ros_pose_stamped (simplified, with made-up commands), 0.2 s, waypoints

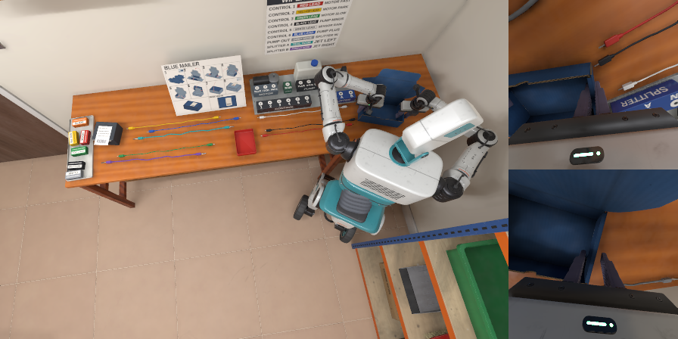R 528 -59 848, 21 0 -98, 36 -93 7, 37. L 467 162 830, 18 5 -98, -26 97 0, 9. Base. Camera -551 351 2217, 28 14 -95, 44 -90 0
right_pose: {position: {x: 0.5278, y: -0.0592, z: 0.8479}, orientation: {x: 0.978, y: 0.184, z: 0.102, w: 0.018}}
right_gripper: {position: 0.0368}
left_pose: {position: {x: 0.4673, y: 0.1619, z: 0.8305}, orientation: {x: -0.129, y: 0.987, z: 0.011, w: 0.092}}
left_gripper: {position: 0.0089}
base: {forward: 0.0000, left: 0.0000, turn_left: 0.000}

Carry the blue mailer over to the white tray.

right_pose: {position: {x: 0.5253, y: -0.0566, z: 0.8361}, orientation: {x: 0.988, y: 0.129, z: 0.087, w: -0.008}}
left_pose: {position: {x: 0.4662, y: 0.1631, z: 0.8253}, orientation: {x: -0.131, y: 0.987, z: 0.013, w: 0.088}}
left_gripper: {position: 0.0000}
